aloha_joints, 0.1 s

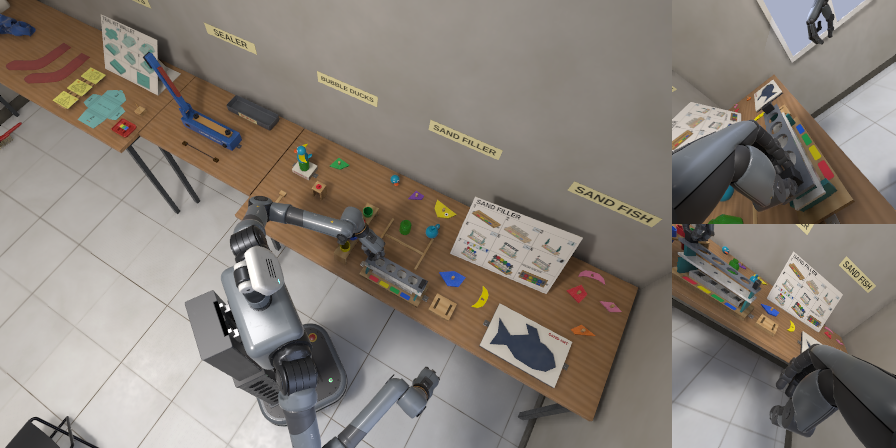R joints -23 52 2 126 52 -56 -3, 433 -358 151, -1 0 -100, 92 39 -1, 22, tips 17 27 123, 25 66 125, 6 66 125, -13 40 67. L joints 13 52 -33 118 58 -57 -10, 496 151 147, -2 -3 -100, -58 81 -2, 10, tips 17 -31 123, 24 -57 125, 6 -58 125, -14 -43 56. Torso joints 758. Base. Camera 140 -463 1798, 15 44 -89, 91 -41 -5
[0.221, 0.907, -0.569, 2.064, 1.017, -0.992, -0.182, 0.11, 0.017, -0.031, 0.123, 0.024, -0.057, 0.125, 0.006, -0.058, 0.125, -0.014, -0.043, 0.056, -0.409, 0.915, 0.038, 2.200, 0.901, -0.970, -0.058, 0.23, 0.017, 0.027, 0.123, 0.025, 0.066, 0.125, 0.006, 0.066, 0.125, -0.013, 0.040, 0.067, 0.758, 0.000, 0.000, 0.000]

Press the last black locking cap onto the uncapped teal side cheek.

[0.217, 0.908, -0.568, 2.069, 1.014, -0.993, -0.178, 0.00, 0.019, -0.056, 0.114, 0.023, -0.042, 0.119, 0.006, -0.046, 0.119, -0.014, -0.043, 0.056, -0.408, 0.915, 0.037, 2.199, 0.901, -0.970, -0.058, 0.23, 0.017, 0.027, 0.123, 0.025, 0.066, 0.125, 0.006, 0.066, 0.125, -0.013, 0.040, 0.067, 0.758, 0.000, 0.000, 0.000]
